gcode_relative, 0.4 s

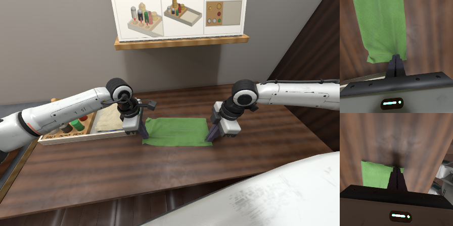R 348 -281 821, 4 14 -99, -96 27 0, 2. L 454 -14 821, -4 -14 -99, -96 29 0, 2. Base. Head -19 49. Camera 144 -25 1305, 62 -21 -75, -32 -95 0

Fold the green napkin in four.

T1 G91 G1 X-1.2 Y0.1 Z-0.4 A0.0 B0.0 C0.0 S0.0
T2 G91 G1 X-0.4 Y-0.3 Z-2.2 A0.0 B0.0 C0.0 S4.5
